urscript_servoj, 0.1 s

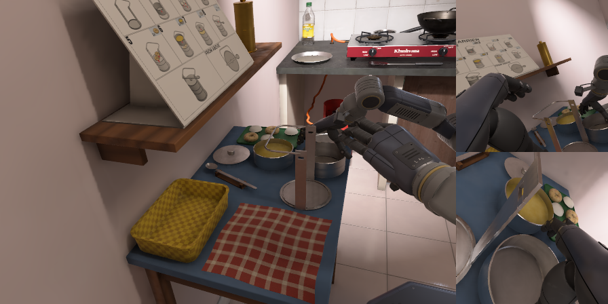R joints -21 3 -1 112 -24 -86 39, 433 -136 61, 0 0 -100, 94 -35 0, 96, tips 15 -35 107, 21 129 108, 4 129 109, -13 130 105, -30 122 87. L joints 36 1 30 125 103 -115 -36, 295 213 271, 35 -69 -64, -59 37 -72, 96, tips 15 12 123, 21 -106 124, 4 -106 125, -13 -107 122, -28 -104 102. Torso joints 585. Base. Camera 316 755 590, 39 -78 -50, -92 -39 -10
servoj([-0.3692, 0.0520, -0.0255, 1.9480, -0.4252, -1.5027, 0.6721]) # right
rq_move(0) # right
set_thumb([0.015, -0.035, 0.107]) # right
set_index([0.021, 0.129, 0.108]) # right
set_middle([0.004, 0.129, 0.109]) # right
set_ring([-0.013, 0.130, 0.105]) # right
set_little([-0.030, 0.122, 0.087]) # right
servoj([0.6342, 0.0117, 0.5262, 2.1893, 1.7971, -2.0005, -0.6266]) # left
rq_move(0) # left
set_thumb([0.015, 0.012, 0.123]) # left
set_index([0.021, -0.106, 0.124]) # left
set_middle([0.004, -0.106, 0.125]) # left
set_ring([-0.013, -0.107, 0.122]) # left
set_little([-0.028, -0.104, 0.102]) # left
set_torso([0.585])
set_base([0.000, 0.000, 0.0000])

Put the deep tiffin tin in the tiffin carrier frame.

servoj([-0.3633, 0.0217, -0.0218, 1.9298, -0.4113, -1.4432, 0.6680]) # right
set_thumb([0.016, -0.035, 0.107]) # right
set_index([0.021, 0.128, 0.108]) # right
set_middle([0.004, 0.130, 0.109]) # right
set_little([-0.030, 0.123, 0.085]) # right
